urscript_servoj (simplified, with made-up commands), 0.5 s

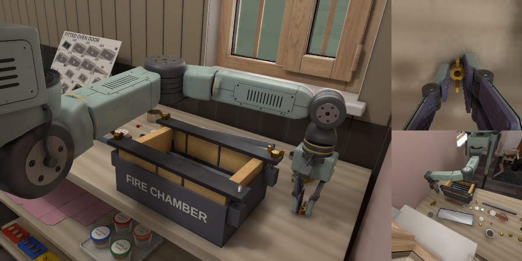R joints -12 96 93 89 84 87 103, 699 -304 23, 0 0 -100, 1 100 0, 15. Torso joints 613. Base. Camera 57 -407 463, 76 51 -41, 57 -82 6
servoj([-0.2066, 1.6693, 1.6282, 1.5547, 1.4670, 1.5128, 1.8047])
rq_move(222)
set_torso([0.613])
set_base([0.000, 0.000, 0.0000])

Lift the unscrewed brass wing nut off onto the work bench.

servoj([-0.2073, 1.6685, 1.6294, 1.5561, 1.4685, 1.5107, 1.8036])
rq_move(198)
set_base([0.000, 0.000, 0.0003])
